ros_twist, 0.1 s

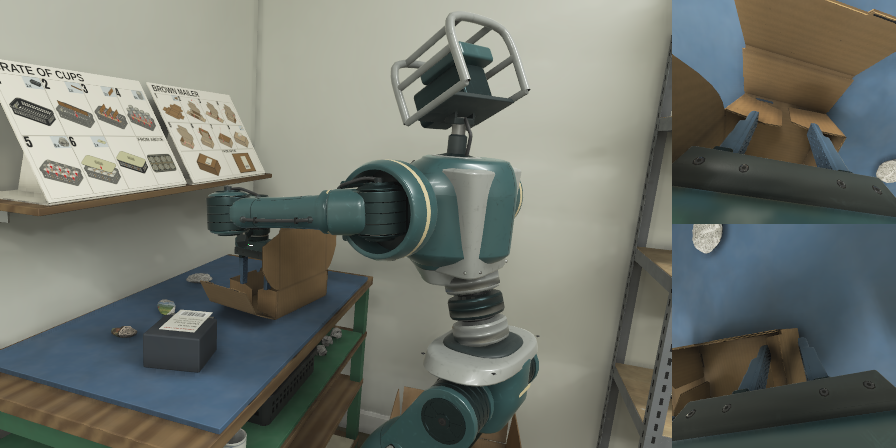R 623 -125 70, 30 31 -90, 21 -94 -26, 39. L 524 99 99, 0 0 -100, 98 19 0, 69. Base. Camera -436 928 518, 63 -75 -19, -76 -65 6

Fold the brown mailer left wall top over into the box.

right_twist: {linear: {x: 0.004, y: -0.011, z: -0.071}, angular: {x: -0.79, y: -0.15, z: 0.00}}
right_gripper: {position: 0.032}
left_twist: {linear: {x: 0.000, y: 0.000, z: 0.000}, angular: {x: 0.00, y: 0.00, z: 0.00}}
left_gripper: {position: 0.069}
cmd_vel: {linear: {x: 0.000, y: 0.000}, angular: {z: 0.00}}
